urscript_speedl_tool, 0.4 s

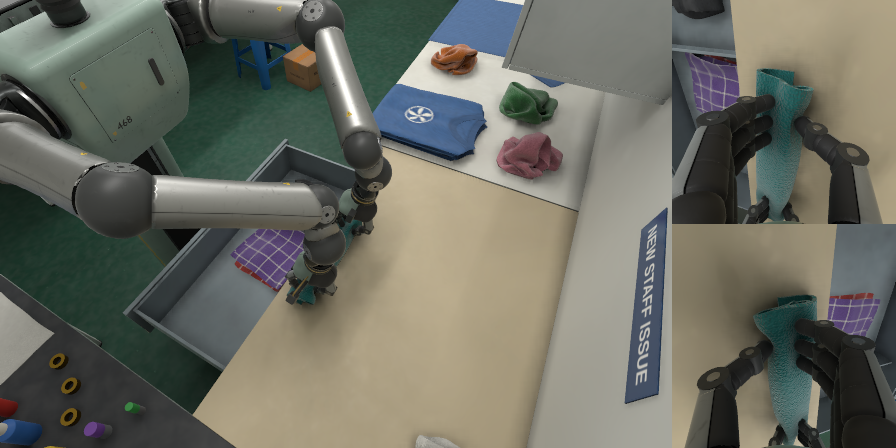R -93 767 383, -21 97 15, -84 -25 48, 22, tips 0 -21 145, 23 20 146, 0 19 146, -23 20 147. L 0 767 546, -23 97 11, 84 25 -48, 22, tips 0 21 146, 23 -18 147, 0 -19 146, -23 -20 147. Base. Camera 1592, -4 81 59, 100 4 0

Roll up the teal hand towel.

speedl(in_tool([-0.001, -0.015, -0.004, 0.21, 0.00, 0.00]), a=5) # right
rq_move(197) # right
set_thumb([0.000, -0.005, 0.000]) # right
set_index([0.000, 0.008, 0.002]) # right
set_middle([0.000, 0.010, 0.001]) # right
set_ring([0.000, 0.008, 0.000]) # right
speedl(in_tool([0.000, 0.013, -0.003, -0.23, 0.00, 0.00]), a=5) # left
rq_move(199) # left
set_thumb([0.000, 0.001, -0.003]) # left
set_index([0.000, -0.008, 0.000]) # left
set_middle([0.000, -0.008, 0.001]) # left
set_ring([0.000, -0.007, 0.000]) # left
set_base([0.000, 0.000, 0.000])
